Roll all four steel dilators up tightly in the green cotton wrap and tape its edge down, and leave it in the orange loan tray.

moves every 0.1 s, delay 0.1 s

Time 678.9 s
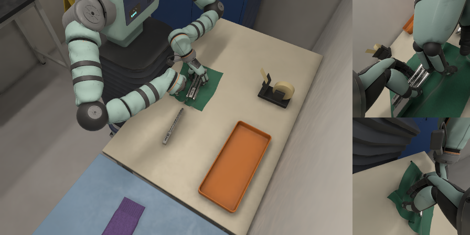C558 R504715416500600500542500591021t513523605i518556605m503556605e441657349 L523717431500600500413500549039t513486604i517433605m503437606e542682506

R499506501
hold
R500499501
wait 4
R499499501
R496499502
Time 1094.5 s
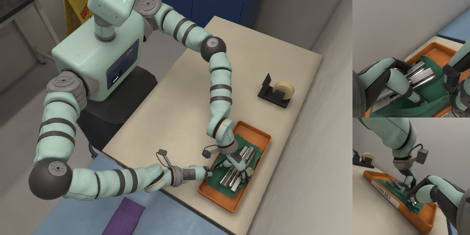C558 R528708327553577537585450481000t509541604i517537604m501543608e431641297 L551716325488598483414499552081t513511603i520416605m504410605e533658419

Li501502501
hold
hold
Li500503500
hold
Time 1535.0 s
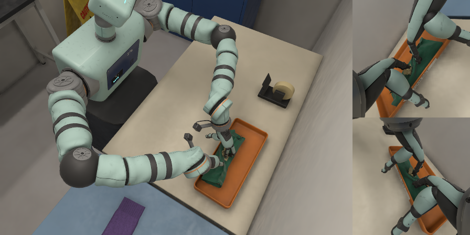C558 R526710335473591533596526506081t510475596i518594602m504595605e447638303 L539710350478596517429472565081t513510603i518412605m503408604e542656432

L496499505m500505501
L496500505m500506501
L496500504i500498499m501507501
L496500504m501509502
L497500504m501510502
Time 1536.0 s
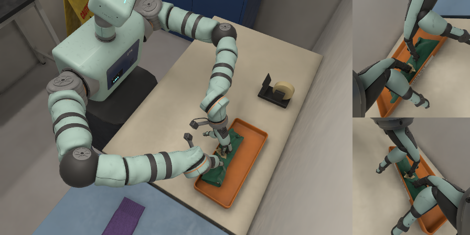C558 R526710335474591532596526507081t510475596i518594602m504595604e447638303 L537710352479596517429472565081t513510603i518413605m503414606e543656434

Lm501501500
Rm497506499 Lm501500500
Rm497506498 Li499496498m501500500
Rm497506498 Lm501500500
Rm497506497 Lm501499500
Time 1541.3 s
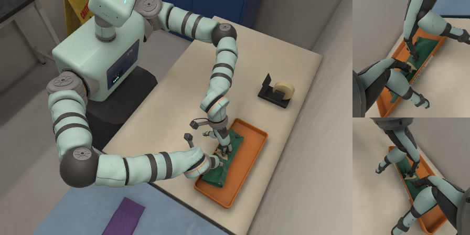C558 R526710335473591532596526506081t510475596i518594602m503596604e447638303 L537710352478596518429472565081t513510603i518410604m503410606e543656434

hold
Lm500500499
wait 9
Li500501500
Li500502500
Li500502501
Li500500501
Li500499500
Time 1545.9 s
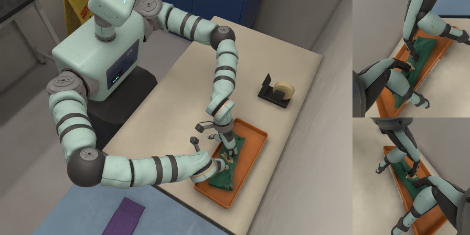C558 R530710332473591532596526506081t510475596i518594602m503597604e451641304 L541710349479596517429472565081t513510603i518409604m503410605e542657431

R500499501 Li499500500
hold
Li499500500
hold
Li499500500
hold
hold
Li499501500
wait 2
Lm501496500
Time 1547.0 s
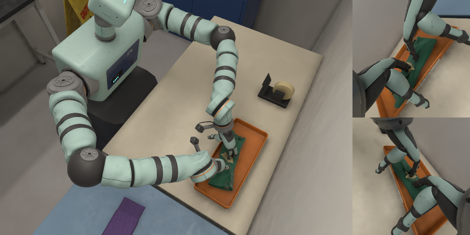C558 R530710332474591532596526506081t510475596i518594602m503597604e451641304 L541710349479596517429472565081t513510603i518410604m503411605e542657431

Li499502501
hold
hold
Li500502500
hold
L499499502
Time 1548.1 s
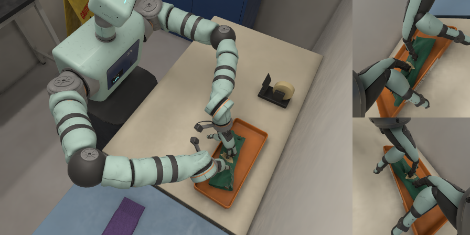C558 R530710332473591532596526506081t510475596i518594602m503597604e451641304 L540710350478596518429472565081t513510603i518411604m504407605e542656432

L495499503m500502500
L495499503
L495499503m500503500
L495499503m500504500e499498499
L495499503
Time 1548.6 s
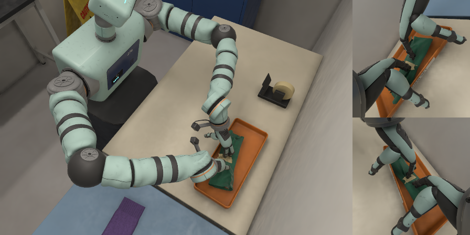C558 R530710332473591532596526506081t510475596i518594602m504596604e451641304 L538710350478596517429472565081t513510603i518411604m503407605e542656432

L495500503m500505501
L495500503
L496499502
L498500502m501502501
L499501502
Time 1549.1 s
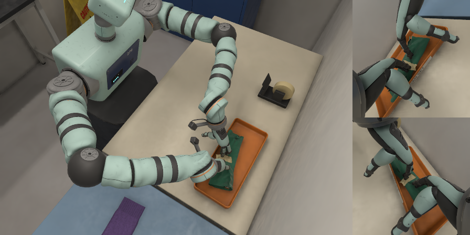C558 R530710332473591532596526506081t510475596i518594602m504596604e451641304 L536710351478596518429472565081t513510603i518411604m503411605e542655433

L499501502
L499502501m500500501
hold
hold
hold
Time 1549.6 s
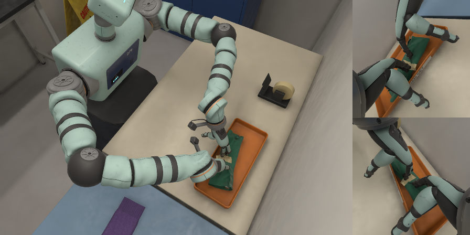C558 R530710332473591532596526506081t510475596i518594602m504596604e451641304 L536710351479596517429473565081t513510603i518411604m503411606e542655433

Li501501500m501500500
Li501503500
Li501504501
Li500505501
Li500506502
Li500507502
Li500508502
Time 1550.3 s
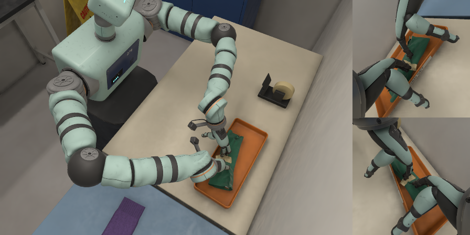C558 R530710332473591532596526506081t510475596i518594602m504596604e451641304 L536710351479596517429473565081t513510603i518413604m504411605e542655433

Li500509502m500499500
Li500509502
Li500508502
Li500507502
Li500506501
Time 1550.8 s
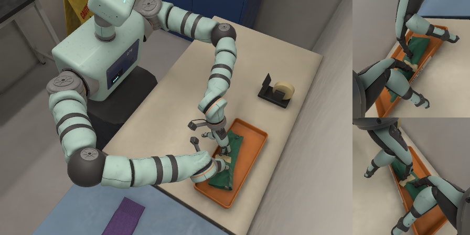C558 R530710332473591532596526506081t510475596i518594602m504596604e451641304 L536710351479596517429473565081t513510603i518420606m503411605e542655433

Li500498500m501499500
Li500489498
Li500487497
Li500490497
Li500492497
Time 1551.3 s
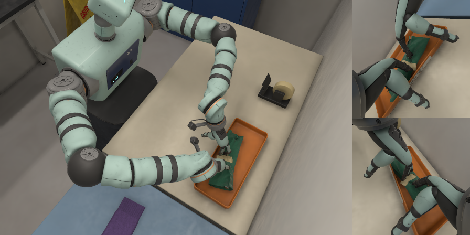C558 R530710332474591532596526506081t510475596i518594602m503597604e451641304 L536710351479596517429473565081t513510603i518416606m504409605e542655433

Li500492497
Li500491497
Li500490496m500502501
Li500489496
hold
Li501490496m500504501
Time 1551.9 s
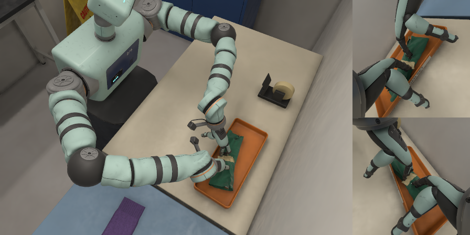C558 R530710332474591532596526506081t510475596i518594602m503597604e451641304 L536710351479596517429473565081t513510603i517413605m503408605e542655433

hold
Li501491496m501505501
Lm501505501
hold
Lm500505501
Li500495498m500506502
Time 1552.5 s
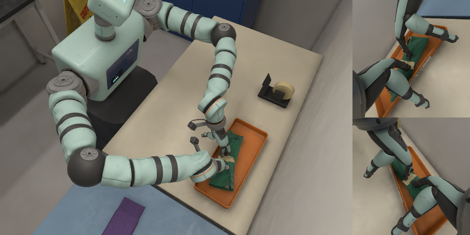C558 R530710332474591532596526506081t510475596i518594602m504597604e451641304 L536711351479596517429473565081t513510603i518409604m504409605e542655433

hold
Li500496498
R500492501
R500485501 Lm500506501
R500485500500498500500 Li501497499m500506501
R501489500500495500500 Lm500506501
R502494500500494499500 L499501502i501498499m500506501
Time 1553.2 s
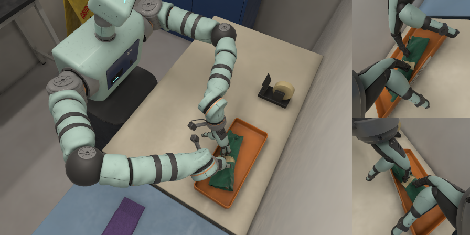C558 R531705332473591532596526509081t510475596i518594602m503597604e450639304 L536710351479596517429473565081t513510603i518409603m504410605e542655433

R502497500500493499500
R502498499500493500500 Li500498499m500506501
R503497499500493499500 Li500498499
R503498500500493499500
R502498500500493499500 Li500499499
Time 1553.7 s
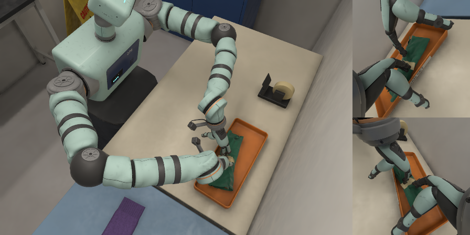C558 R532704331470591529595524520081t510475596i518594602m503597604e452642304 L536711351479596517429473565081t513510603i518410603m504410605e542655433

R502498500499493499500
R503499500499493500500 Li500501500
R502499500500492500500 Li500502501
R502498500500492499500e508513502 Li500504502
R503498500500493499500 Li500505502
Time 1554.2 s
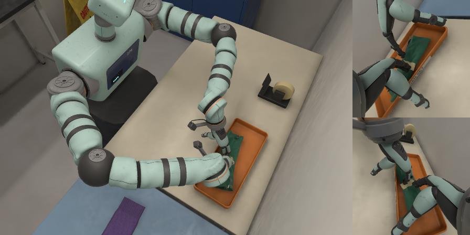C558 R534704330467591524591524533081t510475596i518594602m503597604e455645305 L536711351479596517429473565081t513510603i518411603m503411605e542655433

R502499500500493499500 Li500506502m500504501
R503498502499494499500e510510504 Li500506501m500503501
R504499505499495500500 Li500506501m500502501
R506500510500496500500 Li500506501
R507500514 Lm500500501
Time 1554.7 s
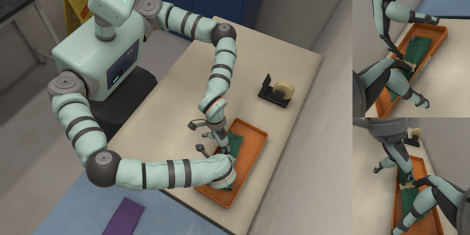C558 R536704330466592519587523544081t510475596i518594602m503597604e459649307 L536711351479596517429473565081t513510603i518417605m503413606e542655433

R505503512 Li499504501m500499500
R502507508 Li499504501
R500509505 Li500498500
R499510503 Li500491498m502498499
R498508503 Li501490498
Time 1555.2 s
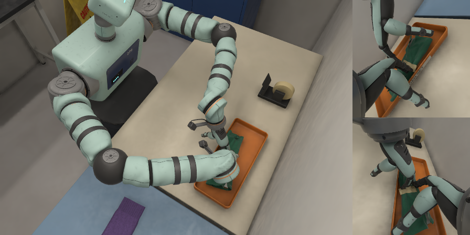C558 R538707335466592519586522546081t510475596i516593602m503597604e461651308 L536711351479596517429473565080t513510603i517422607m502413606e542655433

R499505502 Li501490497m502498499
R499504502 Li501490497m502498500
R499504502 Li501491497
Li500491497m502499500
R498502501
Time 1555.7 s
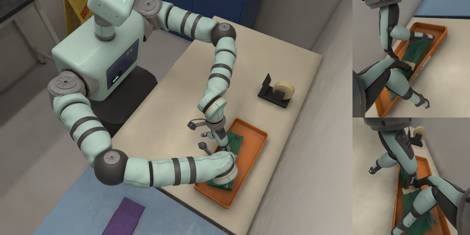C558 R538710335467592519586522546081t510475596i516594602m504597604e462653308 L536711351479596517429473565081t513510603i518413604m503411605e542655433

Li500494497
hold
Li501496498
Li501498499
Li501500500
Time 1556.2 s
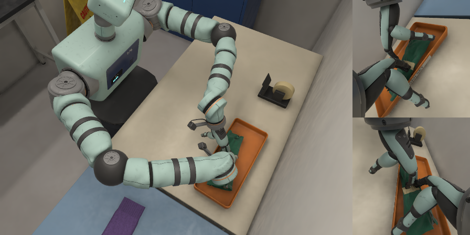C558 R538710335467592520586521546081t510475596i516594602m504598603e461653308 L536711351479596517429473565081t513510603i518411603m503410605e542655433

Li500502501
Li500504502
Li500505502m502499500
Li500507502
Li500507502
Li500507502
Li500507501
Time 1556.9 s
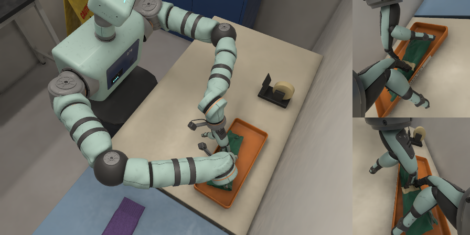C558 R538710335467592520586521546081t510475596i516594602m504598603e461653308 L536711351479596517429473565081t513510603i517415605m504411606e542655433

Li500507501
Li500507501m501497499
Li500507502
Li500508502
Lm501496499
Li500508501
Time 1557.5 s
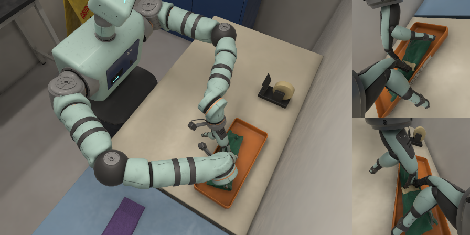C558 R538710335467592520586521546081t510475596i516594602m504597604e461653308 L536711351479596517429473565081t513510603i518417606m504412606e542655433

Li500508501m501495499
hold
hold
Lm501494498
Li500500501
Li500489498
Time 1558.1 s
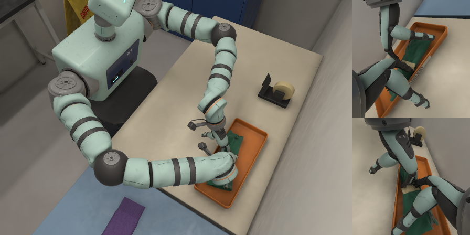C558 R538710335467592520586521546081t510475596i516594602m504597603e461653308 L536711351479596517429473565080t513510603i517425607m503410605e542655433

Li500487497
Li500489496
Li500489496m502498500
Li501488496
Li501487495
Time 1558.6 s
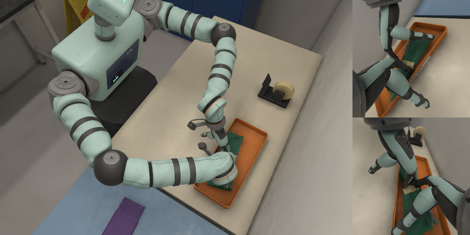C558 R538710335467592520586521545081t510475596i516594602m504598603e461653308 L535711351478596517429472565081t513510603i517417606m503408605e542655433

Li501487495m502499500
Li501487495m502500500
Lm502501500
Li500489495
Lm502502500
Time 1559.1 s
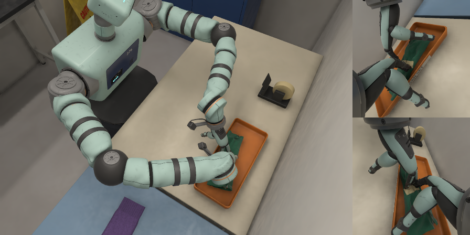C558 R538710335467592520586521545081t510475596i516594602m504598603e461653308 L535711351479596517429473565081t513510603i518411604m503408605e542655433

Li500491496m502502501
Lm502503501
hold
L501499500
L501495501m502504500
L502492502i500494497m501504500
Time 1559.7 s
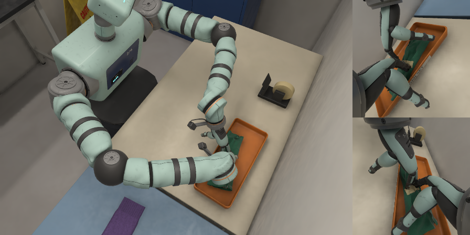C558 R538710335467592520586521545081t510475596i516594602m504598603e461653308 L536710351479596517429473565081t513510603i518408603m504409605e543655433

L506491504499501501500i500496498
R498500502499500501500 L509493507499502501500i500499499
L511496509499502501500i500501500m499499500
L513497509498502501500i499504502m499498500
L513497509498502502500i499503502m499498500
